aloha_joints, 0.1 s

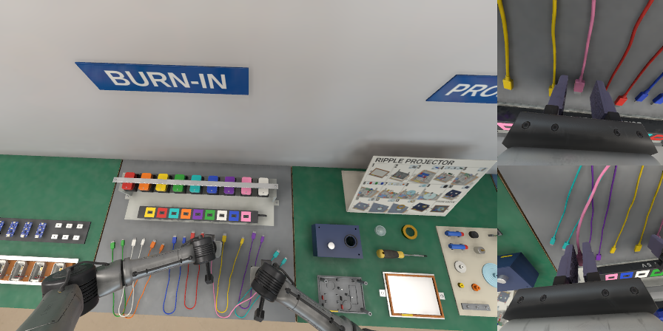R joints -15 18 -55 116 -3 -92 60, 136 -53 128, 0 0 -100, 5 100 0, 11. L joints 14 34 -81 97 16 -65 72, 224 146 30, 7 0 -100, 7 100 0, 38. Torso joints 618. Base. Head 0 69. Camera 216 0 941, 36 0 -93, 0 -100 0
[0.237, 0.597, -1.414, 1.698, 0.280, -1.139, 1.251, 0.40, -0.270, 0.322, -0.965, 2.020, -0.047, -1.604, 1.050, 0.12, 0.618, 0.000, 0.000, 0.000, -0.001, 1.199]

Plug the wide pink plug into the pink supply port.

[0.231, 0.581, -1.414, 1.651, 0.274, -1.106, 1.244, 0.28, -0.270, 0.322, -0.965, 2.020, -0.047, -1.603, 1.050, 0.00, 0.618, 0.000, 0.000, 0.000, -0.002, 1.199]
